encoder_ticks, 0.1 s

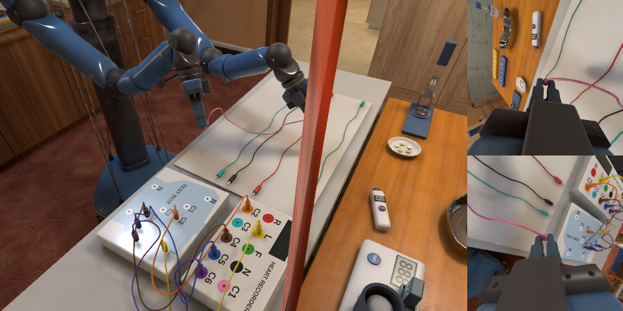R joints -34 51 80 -19 -108 -40, 655 93 156, 47 -6 -88, 79 -42 45, 12. L joints 11 54 63 -12 -80 -67, 804 407 131, 54 32 -78, -62 -48 -63, 11. Torso joints 532. Base. Camera 1334 -222 677, -64 40 -66, 54 84 -1
1656,2626,2953,1828,824,1597,12,2176,2662,2767,1908,1139,1285,11,532,0,0,2048

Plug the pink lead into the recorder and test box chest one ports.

1673,2631,2986,1885,821,1685,0,2153,2716,2697,1981,1180,1375,0,532,0,0,2048
